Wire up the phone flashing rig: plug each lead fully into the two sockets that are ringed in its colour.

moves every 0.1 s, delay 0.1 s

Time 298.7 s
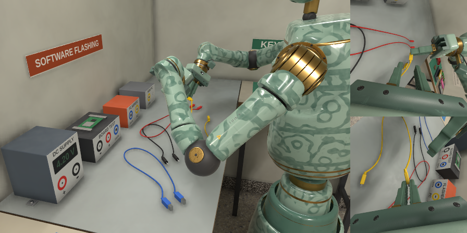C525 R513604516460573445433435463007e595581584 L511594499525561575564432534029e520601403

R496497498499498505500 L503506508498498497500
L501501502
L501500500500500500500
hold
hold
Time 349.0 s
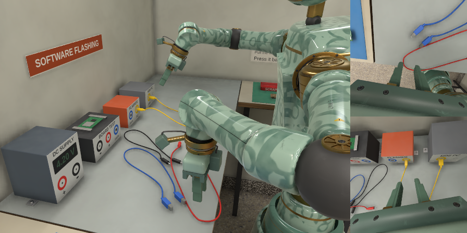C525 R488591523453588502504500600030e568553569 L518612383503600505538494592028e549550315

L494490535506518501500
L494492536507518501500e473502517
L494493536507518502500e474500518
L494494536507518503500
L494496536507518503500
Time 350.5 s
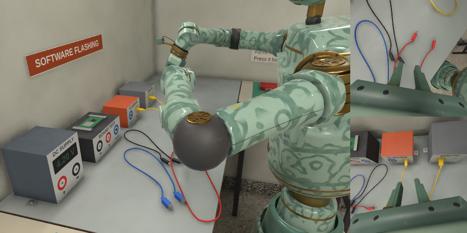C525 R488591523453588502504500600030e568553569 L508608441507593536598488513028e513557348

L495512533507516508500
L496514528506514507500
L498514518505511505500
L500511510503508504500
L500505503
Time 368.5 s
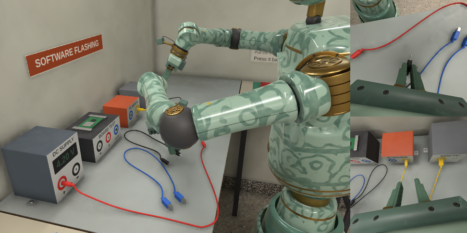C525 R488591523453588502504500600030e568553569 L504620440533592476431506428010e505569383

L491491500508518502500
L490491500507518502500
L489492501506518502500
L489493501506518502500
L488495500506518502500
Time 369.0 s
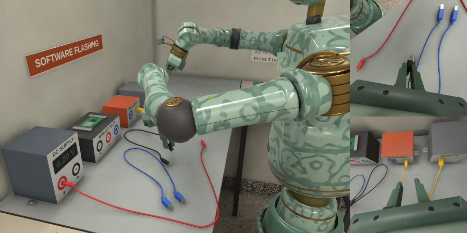C525 R488591523453588502504500600030e568553569 L499615441522595480411512456010e504563381

L488495499506518502500
L487495500505518503500
L487495500505518503500
L487496500505519503500
L487497500504519503500
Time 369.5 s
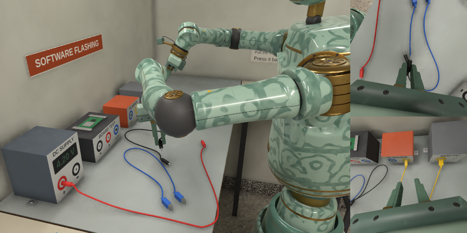C525 R488591523453588502504500600030e568553569 L492613441512598485401511490010e503559379

L487498500503519504500
L487498500503518504500
L487498501503519504500
L487498501503519504500
L487498500502519504500
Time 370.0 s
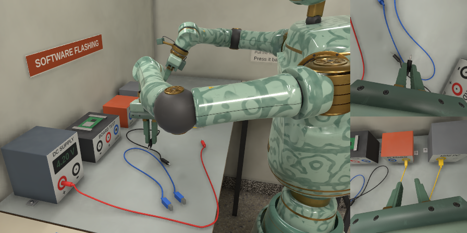C525 R488591523453588502504500600030e568553569 L484612441501599490403504526010e503556377

L487499500502519504500
L486499500501519504500
L486499500501518505500
L487500501501518505500
L487500501500519505500
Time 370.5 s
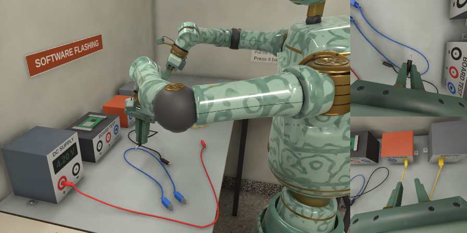C525 R488591523453588502504500600030e568553569 L477612441491599495418496557010e503554375

L487500500499519505500
L487500500499518506500
L487501501499518506500
L487502501499519505500
L487502501499518505500
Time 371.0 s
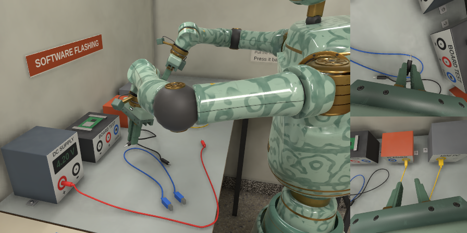C525 R488591523453588502504500600030e568553569 L469613442480598499444489582010e503553374

L487502501498518506500
L488502501497518507500
L488502501497518507500
L488503501497518506500
L488504501497518506500
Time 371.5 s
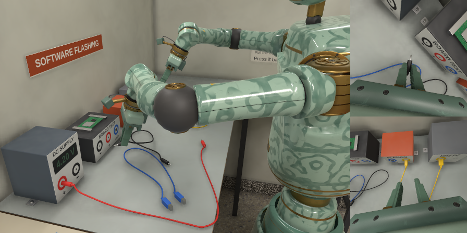C525 R488591523453588502504500600030e568553569 L462614443470595504476488596010e504553372

L488504501496518507500
L489505501495518507500
L489505502495517507500
L490506502495516507500
L492505502496514506500
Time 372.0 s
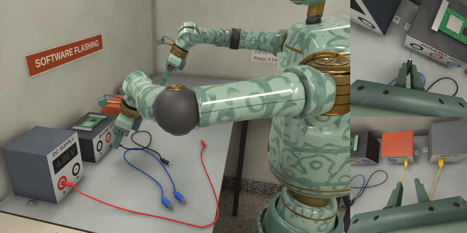C525 R488591523453588502504500600030e568553569 L456617444461592509511495599010e504554372

L495503501498510505500
L498501500499505503500
hold
hold
L499500501
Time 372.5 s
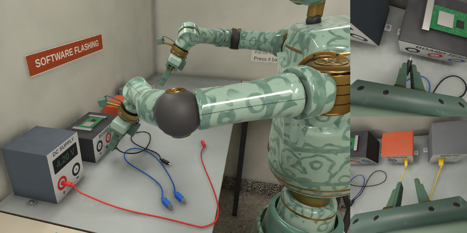C525 R488591523453588502504500600030e568553569 L453619444456589512526500597010e504555371

L497501501500501499500
L496501501
L495500501500501500500
L496500501
L497500501
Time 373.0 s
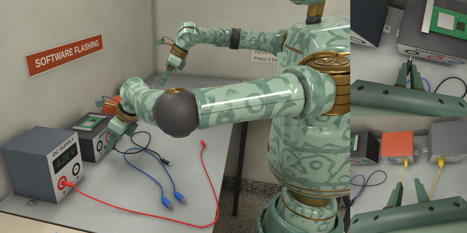C525 R488591523453588502504500600030e568553569 L451620445457589512527500596010e504556373

L496499501
L496499501
L495499501
L494499501500500501500
hold
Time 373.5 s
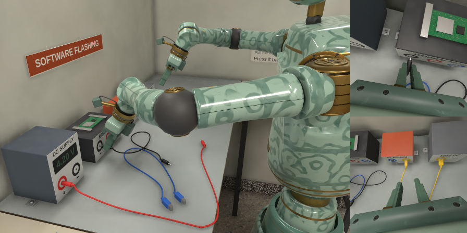C525 R488591523453588502504500600030e568553569 L449620446457589512527500596010e503556374

hold
hold
L496499501
L493500502500500502500
L490500502
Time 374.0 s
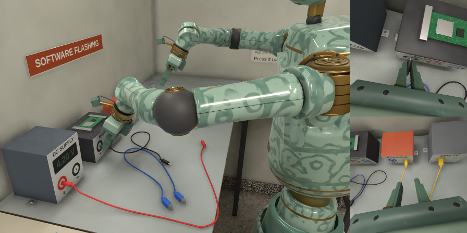C525 R488591523453588502504500600030e568553569 L448620446457589512527500596010e503556375

L489500502501500502500
L489500502501500502500
L489500502
hold
L490500502
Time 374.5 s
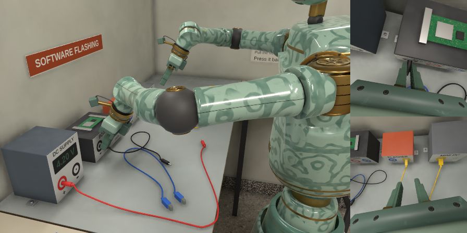C525 R489590522453588502504500600030e568553568 L447620446457590512527500596010e503557377

L493500501
L497499500501500502500
L500499500500500501500
L501499500500500500500
L501499500
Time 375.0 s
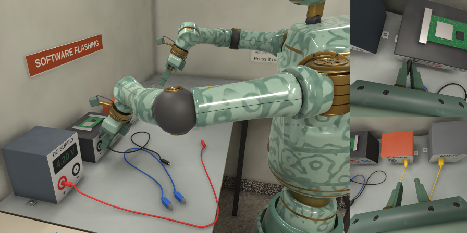C525 R488591523453588502504500600030e568553569 L447620446457589512527500596010e503556376

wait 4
L502499499
hold
hold
hold
R500502508500501500500 L502499499500500500514
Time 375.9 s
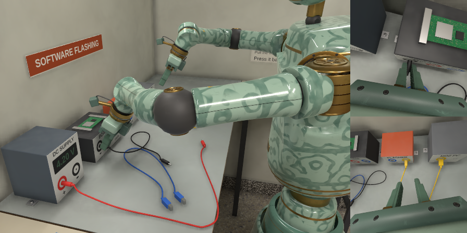C525 R488591523453588502504500600030e568553569 L447620446456589512527500596010e503556376

R498506518500503500500 L502498499
R497511530500506500500 L503493499
R495515539500507500500 L505488499
R494518542500507500500 L510480498
R494519541500507500500 L513474497
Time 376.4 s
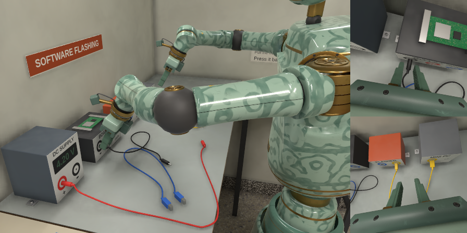C525 R486596534453588505511500599030e572555571 L448617446456589512527500596024e503555374

R494522539501508500500 L510482497
R493524536501508500500
R493523525500506500500
R495518514500504500500 L500499500
R498509506
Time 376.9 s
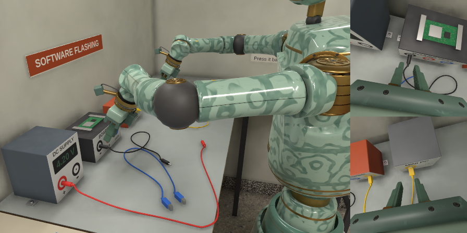C525 R482608554455589511524500597030e575560572 L451611445456589512527500596024e504551372

hold
hold
hold
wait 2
R501499499 L499500500
hold
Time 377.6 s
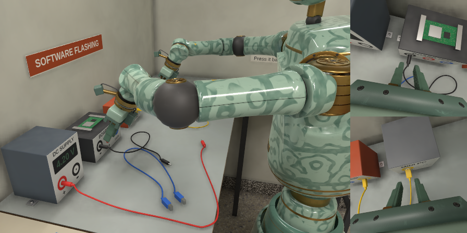C525 R482610555455589512525500597030e575561572 L451610445456589512527500596024e504551372

hold
R501499500 L501499500
hold
R501500500500500501495
R501505500
R502512500500500502500
R501518501
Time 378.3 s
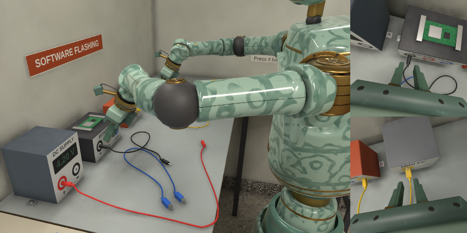C525 R482611555454588512525500597025e576561572 L451610445456589512527500596024e503551372

R499520502501500502500
R496517502
R496511501500500501500
R497506501
R498502501
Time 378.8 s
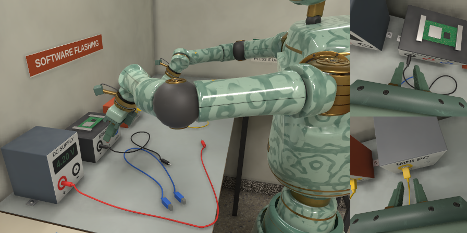C525 R481620556452587512525500597025e576566571 L451610445456589512527500596024e503551372

hold
hold
R501500499500500500475
hold
hold
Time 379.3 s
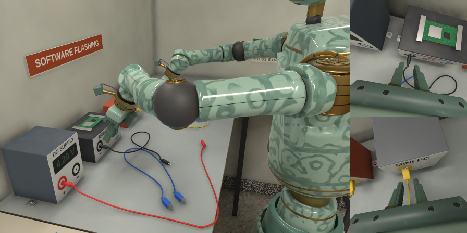C525 R480621556452587512525500597023e576567571 L451610445456589512527500596024e503551372

hold
R500499500
hold
R500499500500500499500
hold
R500498500500500499500
hold
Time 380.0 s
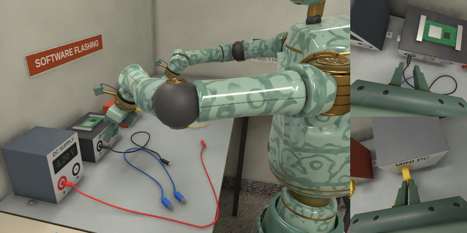C525 R481621556453587512526500597005e575566570 L451610445456589512527500596024e503551372

hold
hold
R497500501
R495501501501500502500
R493501502501500503500
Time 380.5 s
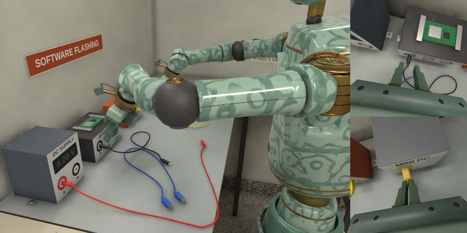C525 R481621556454588512526500597005e575566570 L451610445456589512527500596024e504551372

R491500503
R490500503
R489500504
hold
hold
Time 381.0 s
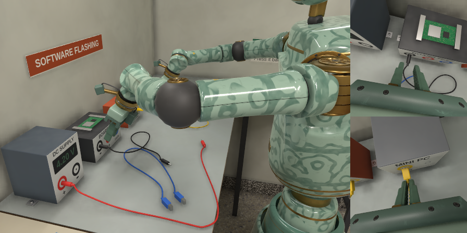C525 R480621556454588512526500597005e574566570 L452610445456589512527500596024e504551372

R494499502501500502500
R498499501501499501500
R500499500
R502499499500500501500
hold
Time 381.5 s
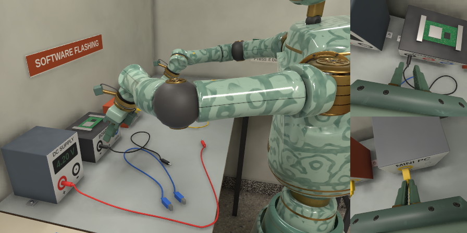C525 R480621556454588512525500597005e575566570 L451610445456589512527500596024e503551372

hold
R501499499500500499514 L501497500501497498504
R501498499 L502496500502493496500
R503494499 L504494499503488495500
R507489499 L507494499504484494500
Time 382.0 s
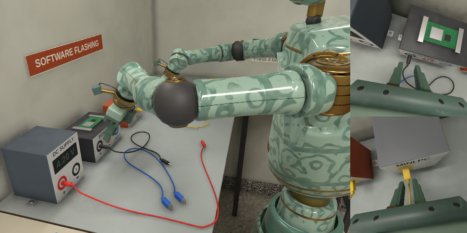C525 R480620556454588512525500597019e575566570 L452610445459591511520497598028e503550372

R511480498 L509494500504482493500
R515473498 L510496500504482493500
R517470505 L511497500504482494500
R517470514 L512498500503482494500
R514475524 L511498500503482494500
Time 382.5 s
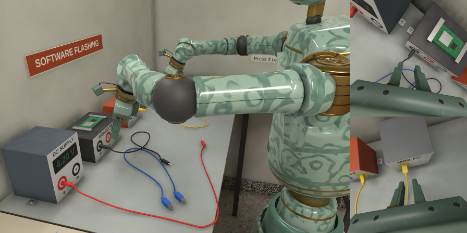C525 R487608557454588513526500597019e580561574 L456607445468595505487490599028e503549375

R511482529 L511499500503482494500
R506490520 L511500499502482494500
L511500499501481494500
L511500500501481494500
L511500500501481495500
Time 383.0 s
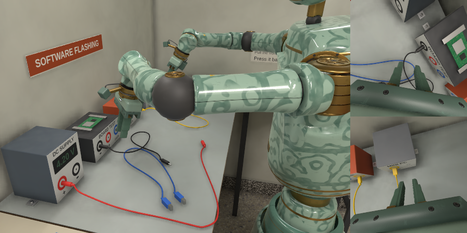C525 R491601566454588512526500597019e586557577 L462607445478598499452490587028e503549378

L511500500501482495500
L511500500500482495500
R501499500500499501500 L511501500500481495500
L511501499499481496500
R501500500500500500500 L511501499499481496500
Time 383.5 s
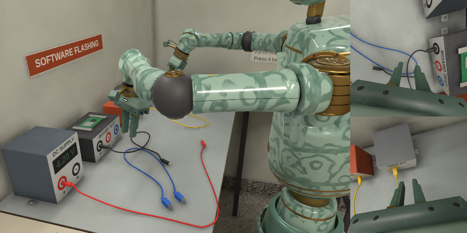C525 R491601566453588512525500597019e586557577 L468608445489599493425496566028e502550381

R500500499 L511501500499481496500
L511502500498481497500
L511502500498481497500
L512501499498481497500
L512501499497482497500
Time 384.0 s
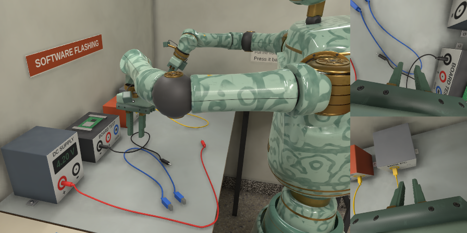C525 R491602566454588512525500597019e586557577 L474608445499599487406503535028e502551384

L511502500497482497500
L510502500496481497500
L510502499496481497500
L511502499496481498500
L511502500495481498500
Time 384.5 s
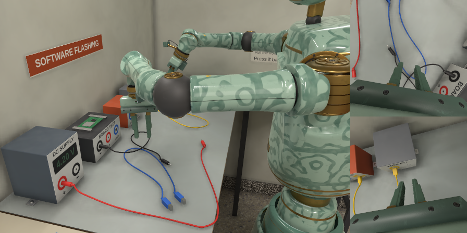C525 R491602566454588512525500597019e586557577 L479610444510598481400510500028e502552387

L511503500495482498500
L510503499495482499500
L510503499494482499500
L510503499494482499500
L510504499493482499500
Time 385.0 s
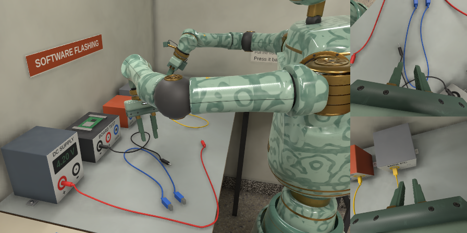C525 R491601566454588512525500597019e586557577 L485611444520595476407510465028e502554390

L510504499493482499500
L509505499493482499500
L508505499492482500500
L507506499492483500500
L506505499494486500500
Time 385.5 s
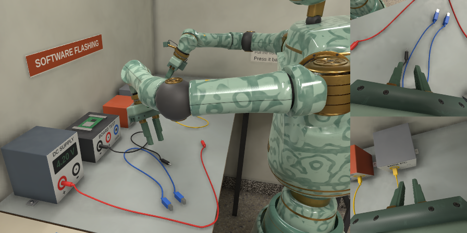C525 R491601566454588512525500597019e586557577 L489614444530591471424504435028e503557393

L504503499496490500500
L502501499
L501500499499499500500
hold
hold
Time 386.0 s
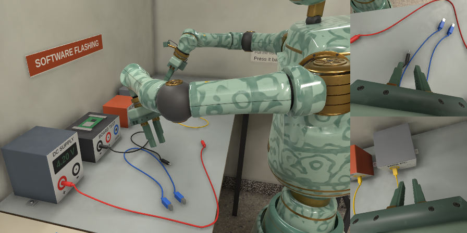C525 R491601566454588512525500597019e586557577 L490615443533589469432500426028e503559395

L510504492500501500496
L519509485500502500500
L525516479
L526521478500502500500
L521523482
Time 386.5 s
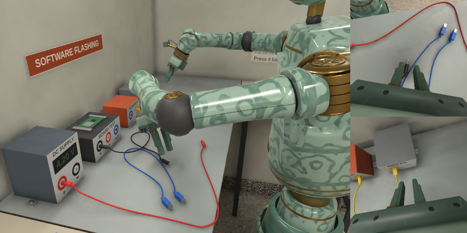C525 R491601566454588512525500597019e586557577 L498620436532589469431500428024e504563387

L513522489
L507517494
L504511496
L503506497
L502505498
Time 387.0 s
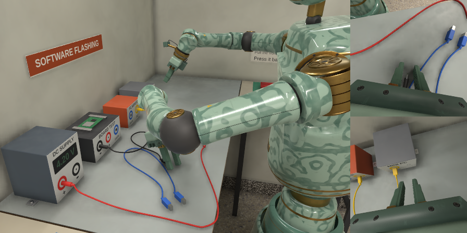C525 R491601566454588512525500597019e586557577 L503629432532589469430500428024e506570380

L500506499
L497505502
L494505505
L490505508
L486505511
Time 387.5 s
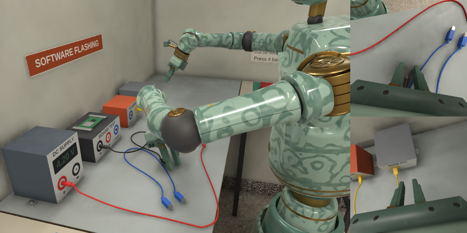C525 R491601565453588512525500597019e586557577 L503629432534588468430501428024e506570381

L486505512
L486505513
L486505513
L487505512
L489505511
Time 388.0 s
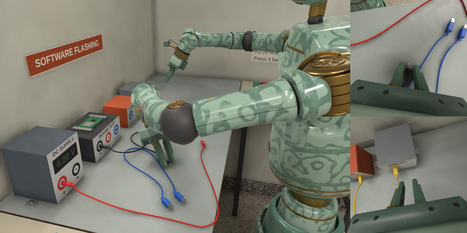C525 R491601566453588512525500597019e586557577 L499629437534588467430501429023e505568388

L491505509
L494505506502499502477
hold
hold
hold
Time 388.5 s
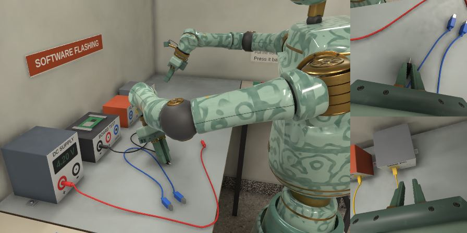C525 R491601566454588512525500597019e587557577 L497629439534588468430501429011e505568391

L497504501
L497501501500500502500
L497496501
L498487500
L500480500501501500500
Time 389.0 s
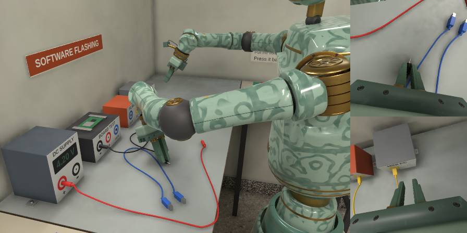C525 R491602566454588512525500597019e586557577 L496628439533589468430500428011e505568390

L501482500502504500500
L499489499503507500500
L497490498505512500500
L495488497507515500500
L493488495508517500500
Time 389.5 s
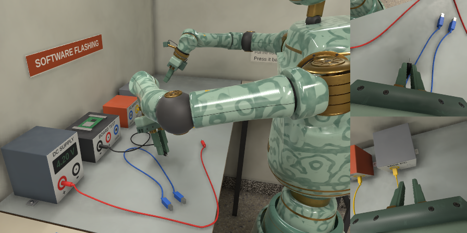C525 R491601566454588512525500597019e586557577 L495620439528591470421504439011e503563388

L491489493508518500500
L490491492507518500500
L490493492506517501500
L489494492506518501500
L489494491506518501500
